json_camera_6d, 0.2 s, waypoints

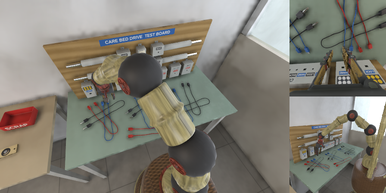R -250 13 916, -6 40 92, -96 23 -16, 36. Base. Head -19 52. Camera 1643, 0 -62 -79
{"arm": {"position": [-0.250, 0.013, 0.916], "rotation": [0.270, 0.889, -0.371, -0.961, 0.226, -0.158], "gripper": 0.036}, "base": [0.000, 0.000, 0.000], "head": [-0.331, 0.907]}

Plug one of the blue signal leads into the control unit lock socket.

{"arm": {"position": [-0.289, 0.020, 0.946], "rotation": [0.270, 0.892, -0.364, -0.960, 0.223, -0.167], "gripper": 0.036}, "base": [0.000, 0.000, 0.000], "head": [-0.332, 0.907]}
